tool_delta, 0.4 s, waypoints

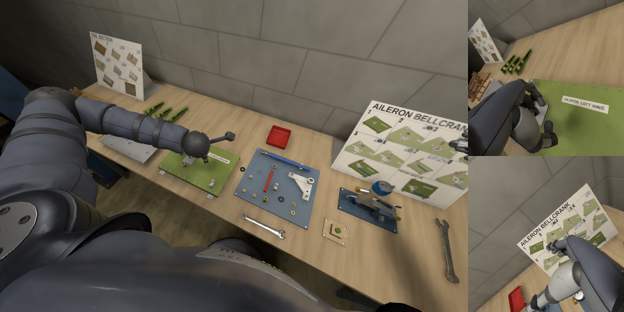R 486 254 212, -49 43 76, 87 29 40, 96, tips 15 -12 123, 21 106 124, 4 106 125, -13 107 122, -28 104 102. L -121 520 362, 0 100 0, 34 0 -94, 16, tips 17 -25 107, 17 -69 108, 6 -43 75, -10 -40 66, -21 -39 60. Base. Head 17 56. Camera 613, 0 83 56, 100 0 0

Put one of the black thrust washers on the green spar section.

R500500500 L585537526500500552504t499503500i499498500m500500500r500500500l500500499 B500500500
